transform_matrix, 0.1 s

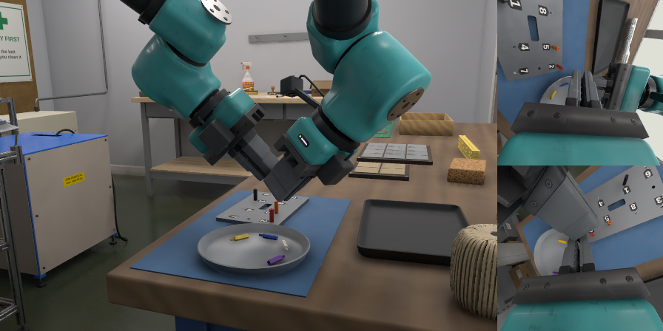R 718 -33 68, -12 67 -73, 98 -1 -18, 5. L 729 2 90, 36 -58 -73, 10 -75 65, 4. Camera 249 -349 224, 77 60 -22, 62 -79 -2
right matrix: 0.126 0.984 -0.122 0.718 0.741 -0.012 0.671 -0.033 0.659 -0.175 -0.731 0.068; gripper: 0.005
left matrix: 0.928 0.098 0.358 0.729 0.305 -0.752 -0.585 0.002 0.212 0.652 -0.728 0.090; gripper: 0.004

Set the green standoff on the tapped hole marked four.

right matrix: 0.128 0.984 -0.124 0.718 0.736 -0.011 0.677 -0.033 0.665 -0.178 -0.725 0.068; gripper: 0.015
left matrix: 0.929 0.099 0.358 0.729 0.306 -0.750 -0.586 0.002 0.211 0.654 -0.727 0.089; gripper: 0.000
